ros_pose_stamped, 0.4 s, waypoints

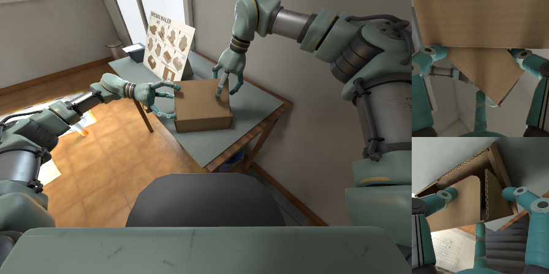R 573 -65 153, -3 24 -97, -81 -58 -12, 73, tips 0 -45 147, 38 22 147, -38 22 146. L 536 116 131, -8 -98 -21, 87 3 -49, 101, tips 0 56 147, 52 -31 146, -51 -29 147. Base. Head 0 54. Camera 99 0 486, 59 0 -81, 0 -100 0
right_pose: {position: {x: 0.5734, y: -0.0650, z: 0.1533}, orientation: {x: -0.885, y: 0.448, z: 0.069, w: 0.103}}
right_gripper: {position: 0.0727}
right_thumb: {thumb_x: 0.0000, thumb_y: -0.0451, thumb_z: 0.1465}
right_index: {index_x: 0.0383, index_y: 0.0222, index_z: 0.1467}
right_middle: {middle_x: -0.0377, middle_y: 0.0220, middle_z: 0.1462}
left_pose: {position: {x: 0.5356, y: 0.1162, z: 0.1313}, orientation: {x: 0.417, y: 0.655, z: -0.557, w: 0.293}}
left_gripper: {position: 0.1008}
left_thumb: {thumb_x: 0.0000, thumb_y: 0.0560, thumb_z: 0.1466}
left_index: {index_x: 0.0523, index_y: -0.0311, index_z: 0.1462}
left_middle: {middle_x: -0.0508, middle_y: -0.0288, middle_z: 0.1470}
base: {forward: 0.0000, left: 0.0000, turn_left: 0.000}
head: {pan: -0.003, tilt: 0.937}

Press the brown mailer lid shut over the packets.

right_pose: {position: {x: 0.5724, y: -0.0647, z: 0.1507}, orientation: {x: -0.886, y: 0.447, z: 0.069, w: 0.101}}
right_gripper: {position: 0.0694}
right_thumb: {thumb_x: 0.0000, thumb_y: -0.0413, thumb_z: 0.1462}
right_index: {index_x: 0.0383, index_y: 0.0213, index_z: 0.1467}
right_middle: {middle_x: -0.0378, middle_y: 0.0215, middle_z: 0.1465}
left_pose: {position: {x: 0.5274, y: 0.1216, z: 0.1249}, orientation: {x: 0.397, y: 0.695, z: -0.506, w: 0.321}}
left_gripper: {position: 0.1130}
left_thumb: {thumb_x: 0.0000, thumb_y: 0.0578, thumb_z: 0.1467}
left_index: {index_x: 0.0734, index_y: -0.0240, index_z: 0.1422}
left_middle: {middle_x: -0.0510, middle_y: -0.0291, middle_z: 0.1469}
head: {pan: -0.006, tilt: 0.936}
